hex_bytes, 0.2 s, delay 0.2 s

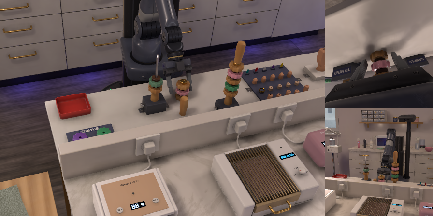R 150 1111 1321, 21 77 -61, 94 1 34, 72. Camera 1138, 5 68 73, 100 -7 0

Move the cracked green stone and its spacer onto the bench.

79273269F84E7F885D590
